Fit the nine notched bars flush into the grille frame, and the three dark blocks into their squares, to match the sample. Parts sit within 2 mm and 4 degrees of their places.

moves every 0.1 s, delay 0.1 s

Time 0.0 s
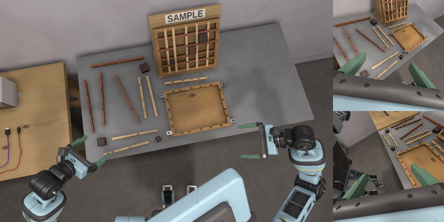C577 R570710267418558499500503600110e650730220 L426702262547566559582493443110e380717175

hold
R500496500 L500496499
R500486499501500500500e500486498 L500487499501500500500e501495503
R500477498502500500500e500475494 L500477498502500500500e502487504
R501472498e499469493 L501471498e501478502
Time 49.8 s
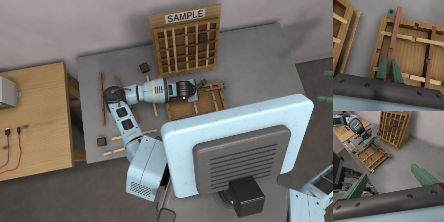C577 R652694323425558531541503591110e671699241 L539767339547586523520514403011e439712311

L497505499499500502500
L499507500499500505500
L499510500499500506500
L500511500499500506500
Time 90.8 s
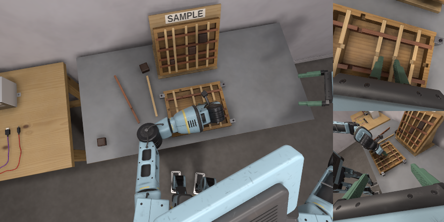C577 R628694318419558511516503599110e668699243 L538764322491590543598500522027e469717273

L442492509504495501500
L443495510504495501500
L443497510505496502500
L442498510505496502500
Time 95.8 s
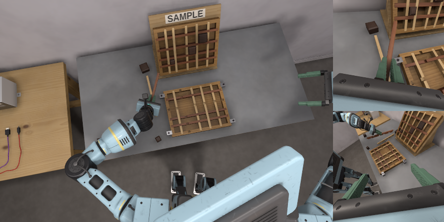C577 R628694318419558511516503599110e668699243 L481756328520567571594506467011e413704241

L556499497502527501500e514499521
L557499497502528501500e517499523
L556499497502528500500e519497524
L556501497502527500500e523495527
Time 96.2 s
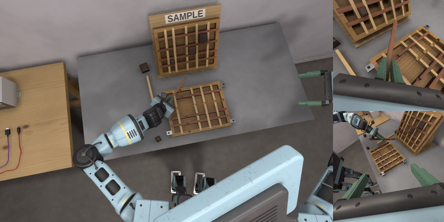C577 R628694318419558511516503599110e668699243 L507755328547565559573509432011e420703251

L555503496503527500500e527491529
L553504495503527500500
L547505495502524500500
L542506494502522500500
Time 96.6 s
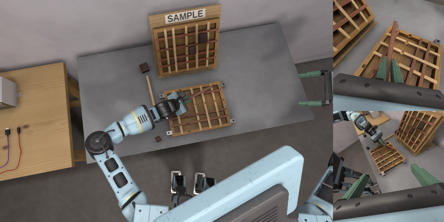C577 R628694318419558511516503599110e668699243 L530757326567563539541512410011e433699264

L536509494502519499500
L529512494501515499500
L516513496500509500500
L505511498
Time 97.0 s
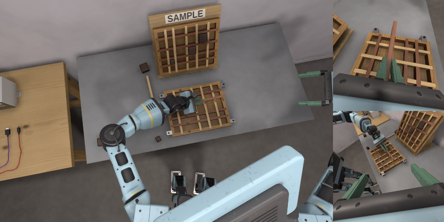C577 R628694318419558511516503599110e668699243 L542762324574562524520513403011e443704268

L500507499
hold
hold
L500500500
L500503501501499500500
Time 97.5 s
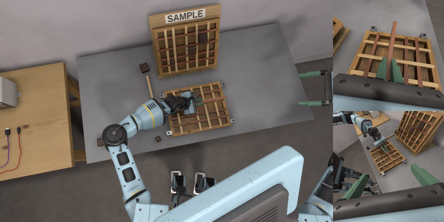C577 R628694318419558511516503599110e668699243 L542764324574562524520514403011e443705268

L500506502
L500507501500499499500
L499506500
L498505500500500501500
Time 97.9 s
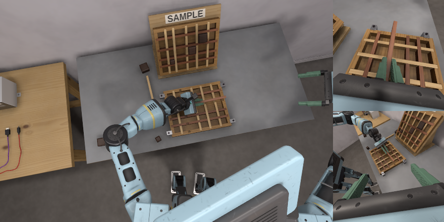C577 R628694318419558511516503599110e668699243 L542767325574562525522514403011e443707268

L497504500500500502500
L499506500500500504500
L500510500499500506500
L500511500499500506500
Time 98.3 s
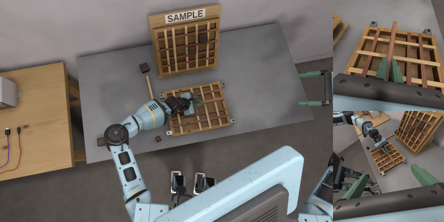C577 R628694318419558511516503599110e668699243 L542770325571566525521514403011e445706269

L500511500499500505500
L500508500
L500505499
L500503498
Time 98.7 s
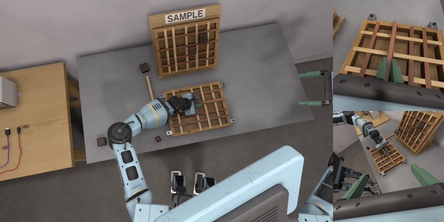C577 R628694318419558511516503599110e668699243 L542773324568569524520514403011e447706270

L500502497
L500502498498499500500
L500502498495499499500
L500502499492500499500
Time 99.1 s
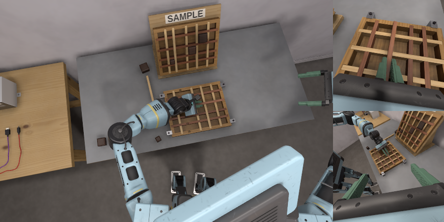C577 R628694318419558511516503599110e668699243 L542774324568570522520511403011e448706270

L500504499492500498500
L500505499494500498500
L500504500496500499500
hold
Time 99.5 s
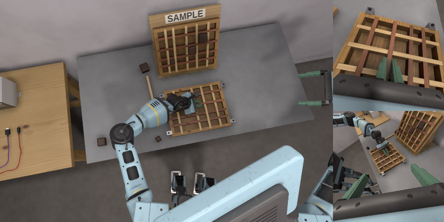C577 R628694318419558511516503599110e668699243 L542776324569570515520501402011e449710270

L500500500499500500500
hold
hold
L500500500500500500516
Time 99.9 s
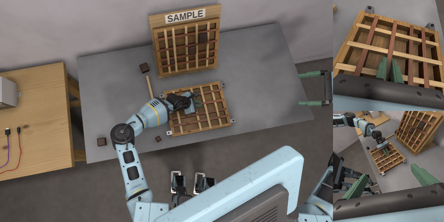C577 R628694318419558511516503599110e668699243 L542776324570570515520500402011e449710270

hold
L500500500
hold
L500498500
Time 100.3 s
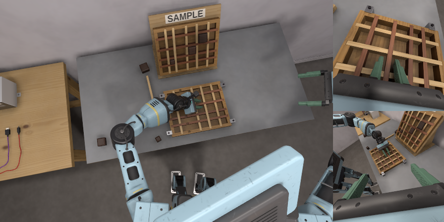C577 R628694318419558511516503599110e668699243 L542776324570570515520500402027e449710270

L500491500e497491503
L498482500500501501500
L489472501500506503500
L479466502499513507500
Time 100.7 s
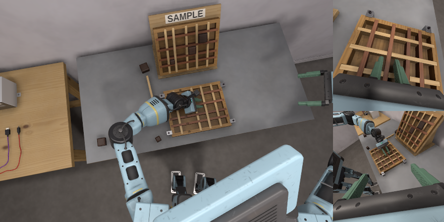C577 R628694318419558511516503599110e668699243 L540768324569572512516501401027e447704271

L470473503499519510500
L465484504500523512500
L462492505501525512500
L461496506502525512500
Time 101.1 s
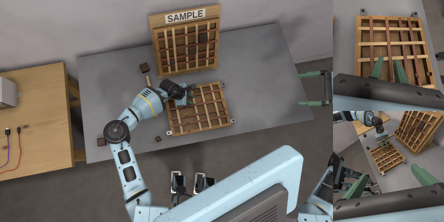C577 R628694318419558511516503599110e668699243 L526760325556582492484501401027e447698272

L460499506503525513500
L460501506504525513500
L460501507505525512500
L460502508507524511500
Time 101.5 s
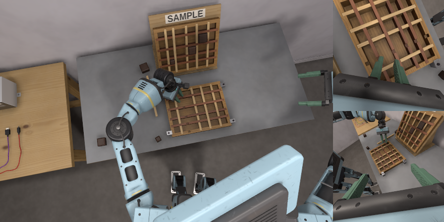C577 R628694318419558511516503599110e668699243 L508760328534592480449500414027e450694274

L461502509508524510500
L460503509508525510500
L461503510509525509500e493490498
L462504510510524508500e488491496
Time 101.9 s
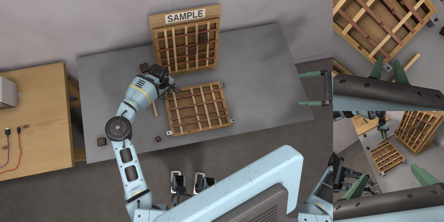C577 R628694318419558511516503599110e668699243 L491761331513598483420501439027e449690274

L462507510511523507500e484495493
L464509510511522505500
L471512508509519503500
L479517506506514502500
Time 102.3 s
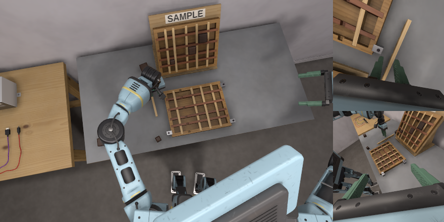C577 R628694318419558511516503599110e668699243 L475765335502600497405501469027e442690271

L489516504504508502500
L497512502
L500507500
hold
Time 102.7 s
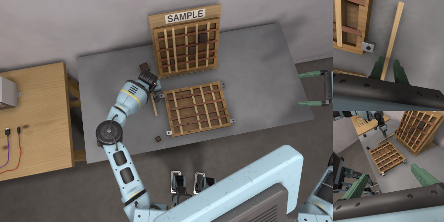C577 R628694318419558511516503599110e668699243 L472770336500600500403500476027e441692270

hold
L501506500500500499500
L502512500
L501516499
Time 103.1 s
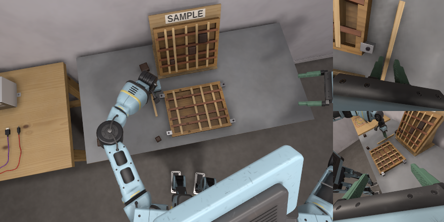C577 R628694318419558511516503599110e668699243 L473773336501600500403501476027e442693270

L500516500
L500513500
L501508500
L500504500
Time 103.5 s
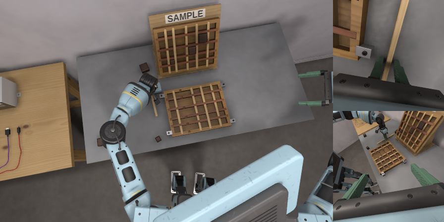C577 R628694318419558511516503599110e668699243 L473779336501600500403500476027e443696271

hold
L500500500
hold
L500500500500499499473
hold
L500500500500500500500
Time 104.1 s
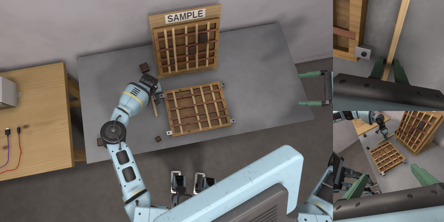C577 R628694318419558511516503599110e668699243 L473779336501600500403501475020e443697271

hold
L500499500
L500491500
L500481500500499500500
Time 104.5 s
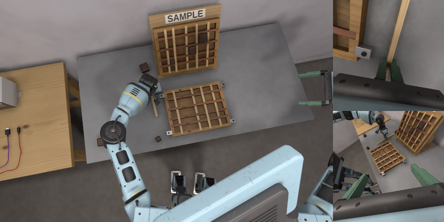C577 R628694318419558511516503599110e668699243 L473778336501600500403501475011e442696270

L503469498500494500500
L506463496499487501500
L510468494499480501500
L513480493499476501500
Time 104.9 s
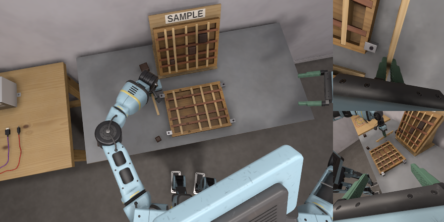C577 R628694318419558511516503599110e668699243 L475765335500600500408500462011e440689270

L513487493498474501500
L514490493498473500500e503492502
L514493492499474500500
L514495492499474500500
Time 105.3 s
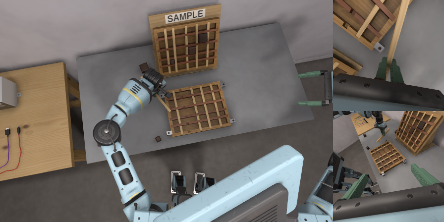C577 R628694318419558511516503599110e668699243 L481759332500600498430499429011e441686271

L514497493498474500500
L514497493498474500500
L514499493499473500500
L514499493499473500500
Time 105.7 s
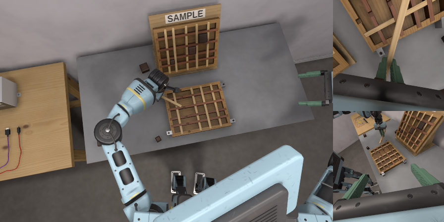C577 R628694318419558511516503599110e668699243 L487758329502600495463496407011e442685271

L514500492499474499500
L514500493499474499500
L514500493499473499500
L514500493499473499500e502497501
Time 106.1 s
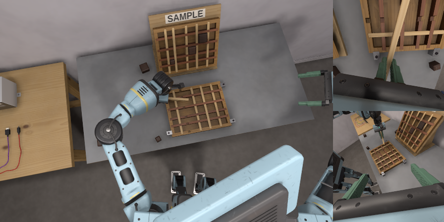C577 R628694318419558511516503599110e668699243 L493758326505600495503495400011e442686272

L514500493499474499500
L515499493499474498500
L515501493499474498500
L514501494499474499500
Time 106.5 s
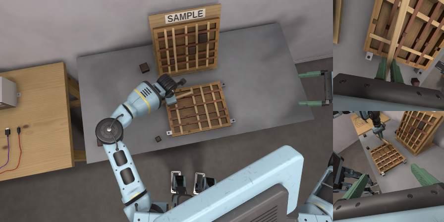C577 R628694318419558511516503599110e668699243 L500758323509600496542492410011e443685272

L514500493499473499500
L514500493500473498500
L514501494501474498500
L514502494500474499500
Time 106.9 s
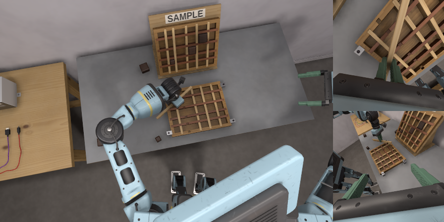C577 R628694318419558511516503599110e668699243 L506758320512599499575490434011e443685272

L514502494500473499500e503497502
L514502494500473498500e503496502
L514503494501474498500
L513504494501474499500
